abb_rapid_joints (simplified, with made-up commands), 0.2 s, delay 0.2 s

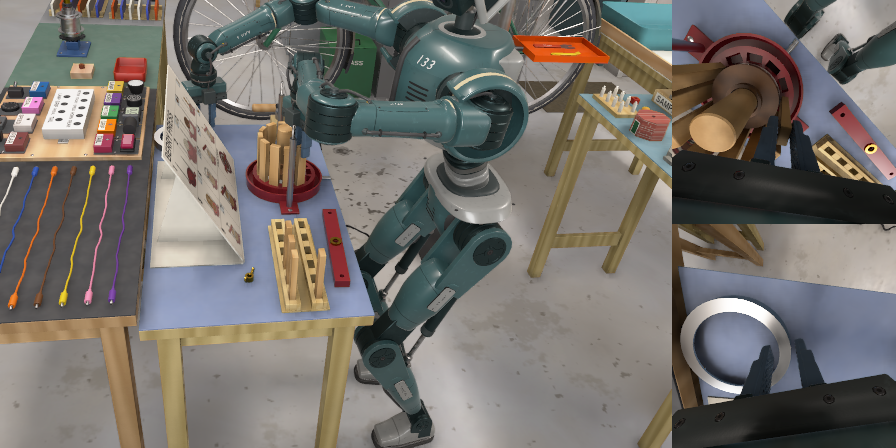R joints 93 42 -114 66 -79 71 -88, 564 -340 45, 0 0 -100, -95 -32 0, 28. L joints 95 8 -96 104 93 -84 -55, 348 -46 126, 0 0 -100, -48 87 0, 16. Torso joints 387. Base. Camera 598 1235 872, -22 -78 -59, -98 20 9
T_ROB_R: MoveAbsJ [93.2,42.3,-114.4,66.0,-78.5,70.9,-87.5], v10, fine, tool0;
T_ROB_R: g_MoveTo 28.0;
T_ROB_L: MoveAbsJ [94.8,8.1,-96.1,104.5,93.3,-83.6,-55.0], v10, fine, tool0;
T_ROB_L: g_MoveTo 16.0;
Set_torso [387.4];
Set_base [0.0,0.0,0.0];

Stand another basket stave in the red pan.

T_ROB_L: MoveAbsJ [95.3,8.1,-95.5,104.5,93.9,-84.1,-55.1], v20, fine, tool0;
T_ROB_L: g_MoveTo 25.8;
Set_base [-0.1,-0.1,0.0];
